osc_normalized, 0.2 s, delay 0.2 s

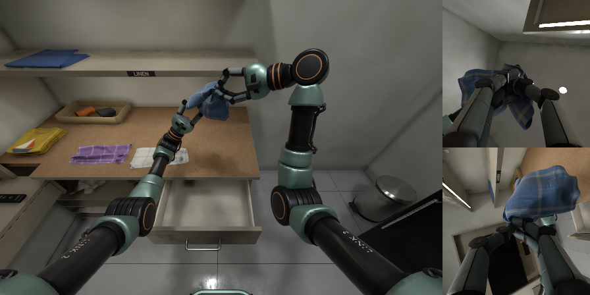R 603 3 1261, 40 83 -39, -23 -32 -92, 0, tips 0 -8 145, 12 1 147, -12 3 146. L 694 83 1176, 29 -60 74, 21 80 57, 0, tips 0 4 146, 12 -3 147, -12 -5 148. Base. Head 0 45. Camera 136 0 1490, 70 0 -71, 0 -100 0

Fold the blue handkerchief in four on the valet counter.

[-0.058, -0.014, -0.045, -0.001, -0.014, 0.029, 1.00, 0.000, 0.000, 0.000, 0.000, 0.000, 0.000, 0.000, 0.000, 0.000, -0.038, 0.004, 0.006, 0.055, -0.065, 0.000, 1.00, 0.000, 0.000, 0.000, 0.000, 0.000, 0.000, 0.000, 0.000, 0.000, 0.000, 0.000, 0.000, 0.000, 0.000]
